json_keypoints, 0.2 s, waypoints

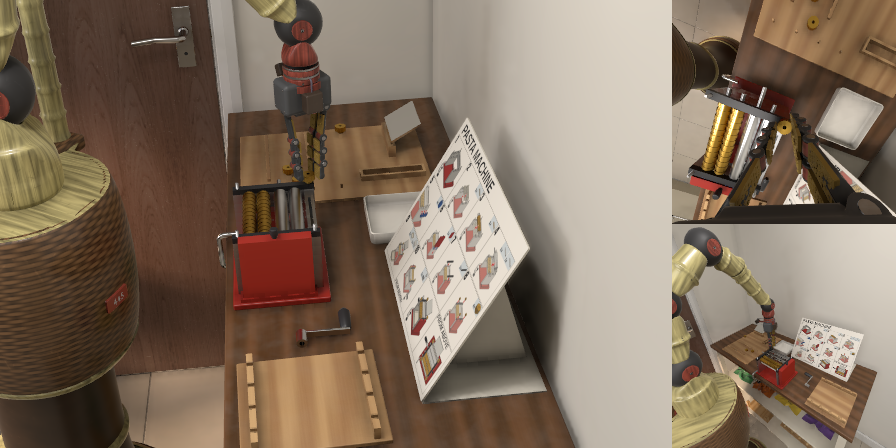R 443 301 160, -1 0 -100, 60 80 0, 22. Base. Camera 1178 -1131 1026, -37 77 -52, 91 40 -5
{"arm": {"points": [444.5, 301.1, 280.1, 430.9, 284.3, 160.2, 456.1, 318.1, 160.0]}, "base": [0.0, 0.0, 0.000]}

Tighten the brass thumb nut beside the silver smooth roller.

{"arm": {"points": [443.8, 302.6, 280.4, 428.4, 295.3, 160.5, 457.6, 309.7, 160.3]}}
